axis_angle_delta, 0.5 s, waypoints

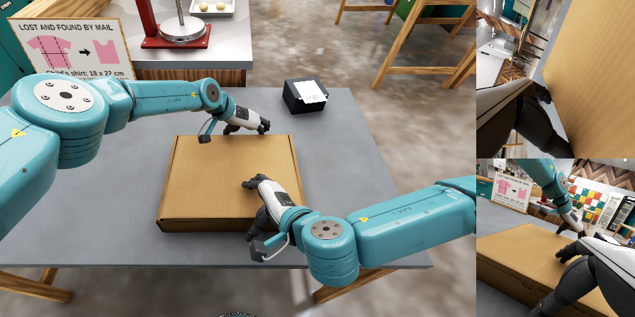R 371 -23 85, 15 45 -88, 99 0 17, 96, tips 15 -12 123, 21 106 124, 4 105 125. L 637 -20 49, 37 2 -93, -5 100 0, 94, tips 18 8 123, 21 -97 126, 4 -106 125. Base. Head 0 52. Camera 142 0 559, 62 0 -79, 0 -100 0

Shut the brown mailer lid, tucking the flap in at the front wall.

right position: -0.2 0.0 -1.0; rotation: 0.20 0.92 -0.33 0.1; thumb: 0.0 0.0 0.0; index: 0.0 0.0 0.0; middle: 0.0 -0.1 0.0
left position: 0.0 0.0 0.0; rotation: -0.65 -0.51 0.57 0.1; gripper: 9.5; thumb: 0.1 -0.1 0.0; index: 0.1 -0.9 -0.3; middle: 0.0 0.0 0.0
base: 0.0 0.0 0.0
